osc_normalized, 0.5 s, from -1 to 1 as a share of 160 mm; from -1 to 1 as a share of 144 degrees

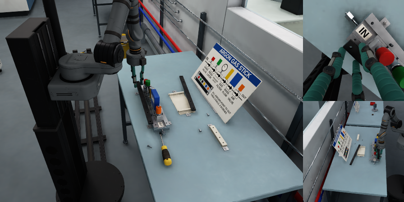R 311 248 68, 1 2 -100, 98 22 1, 34. Base. Camera 404 -993 846, -1 81 -59, 100 1 0

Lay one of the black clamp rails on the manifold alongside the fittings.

[0.067, 0.015, -0.031, -0.003, 0.001, 0.015, 1.00, 0.000, 0.000, 0.000]
